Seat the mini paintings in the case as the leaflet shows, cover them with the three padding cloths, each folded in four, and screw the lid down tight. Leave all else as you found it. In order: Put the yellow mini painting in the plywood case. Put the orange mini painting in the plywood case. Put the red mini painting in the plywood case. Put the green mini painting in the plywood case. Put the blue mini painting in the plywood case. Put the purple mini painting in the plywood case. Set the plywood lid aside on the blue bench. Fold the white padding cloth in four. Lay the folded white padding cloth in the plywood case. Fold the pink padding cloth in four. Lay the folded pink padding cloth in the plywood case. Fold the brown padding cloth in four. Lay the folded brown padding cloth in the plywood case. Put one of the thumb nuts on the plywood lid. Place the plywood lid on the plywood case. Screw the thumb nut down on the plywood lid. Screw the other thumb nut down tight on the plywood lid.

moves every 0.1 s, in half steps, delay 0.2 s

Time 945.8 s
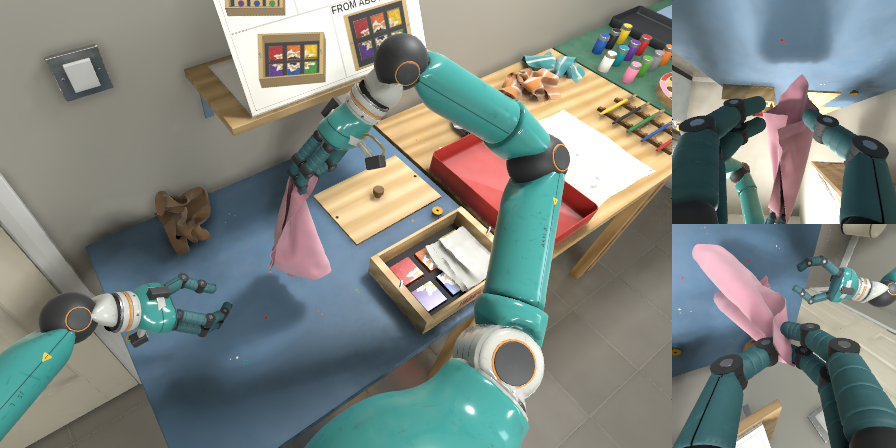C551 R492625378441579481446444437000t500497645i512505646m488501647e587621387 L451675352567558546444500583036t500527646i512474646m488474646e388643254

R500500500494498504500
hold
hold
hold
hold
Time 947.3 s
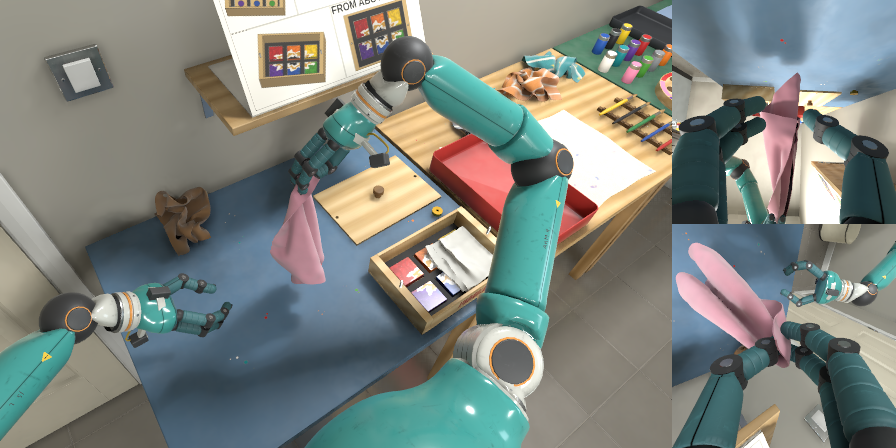C551 R492625378437573473451436441000t500497645i512505646m488501647e589624387 L451675352567558546444500583036t500527646i512474646m488474646e388643254

hold
hold
hold
hold
hold
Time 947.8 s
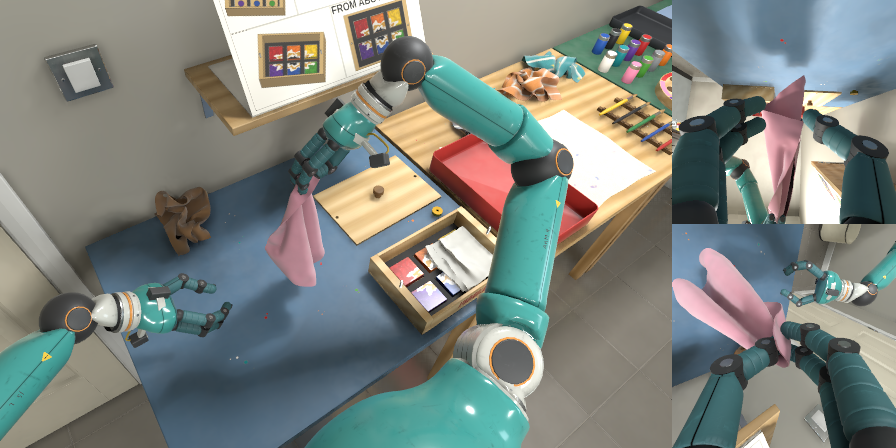C551 R492625378437573473451436441000t500497645i512505646m488501647e589624387 L451675352567558546444500583036t500527646i512474646m488474646e388643254

hold
hold
hold
hold
hold
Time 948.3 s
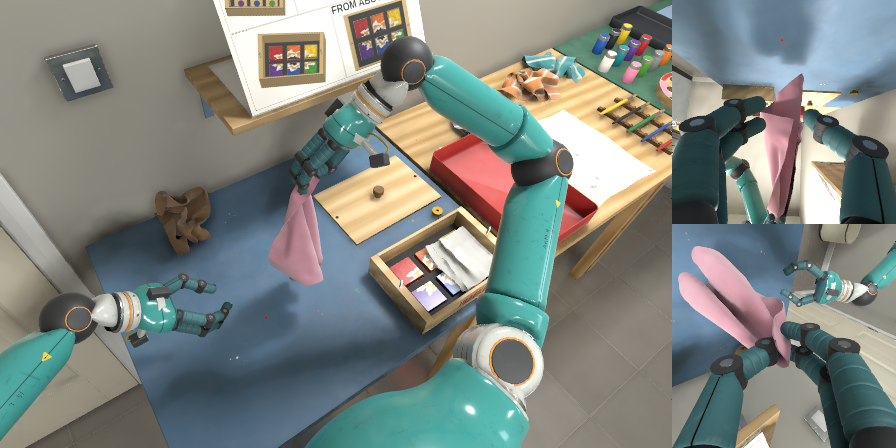C551 R492625378437573473451436441000t500497645i512505646m488501647e589624387 L451675352567558546444500583036t500527646i512474646m488474646e388643254

hold
hold
hold
hold
hold
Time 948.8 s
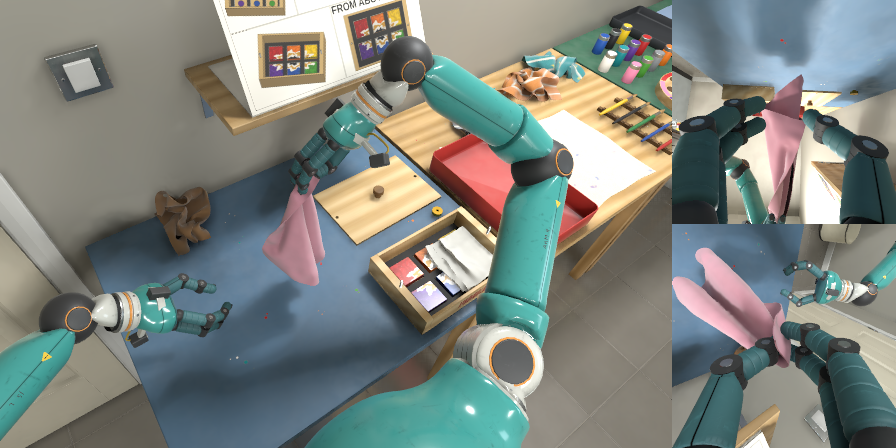C551 R492625378437573473451436441000t500497645i512505646m488501647e589624387 L451675352567558546444500583036t500527646i512474646m488474646e388643254

hold
hold
hold
hold
hold
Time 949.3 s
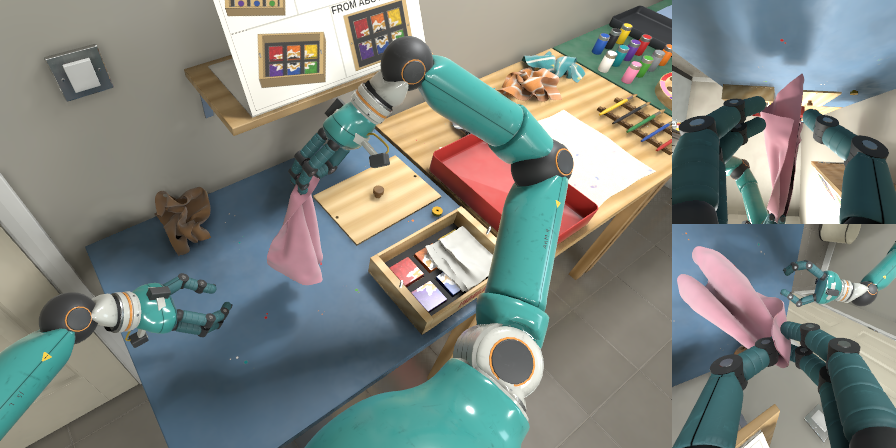C551 R492625378437573473451436441000t500497645i512505646m488501647e589624387 L451675352567558546444500583036t500527646i512474646m488474646e388643254

hold
hold
hold
hold
hold
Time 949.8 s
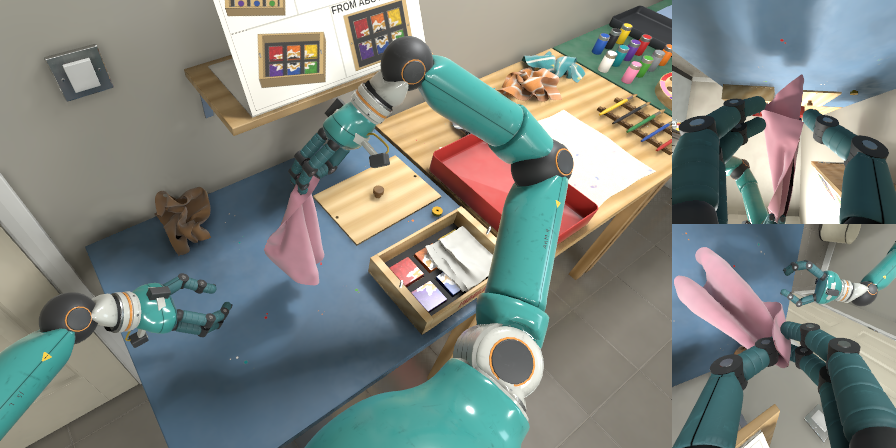C551 R492625378437573473451436441000t500497645i512505646m488501647e589624387 L451675352567558546444500583036t500527646i512474646m488474646e388643254

hold
hold
hold
hold
hold
